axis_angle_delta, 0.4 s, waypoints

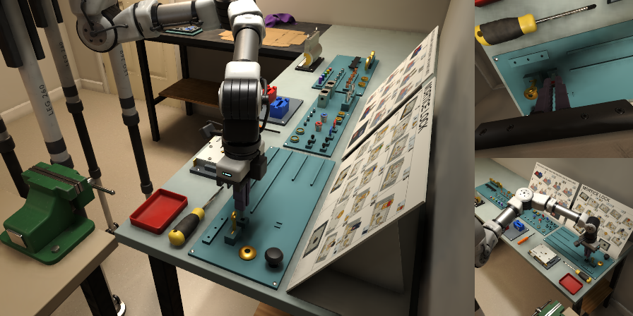R 741 -235 59, 0 0 -100, 3 100 0, 6. Camera 967 -723 529, -36 75 -56, 91 42 -2

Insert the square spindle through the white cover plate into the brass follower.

position: -4.0 5.5 1.7; rotation: 0.02 -0.17 0.99 0.6; gripper: 0.0
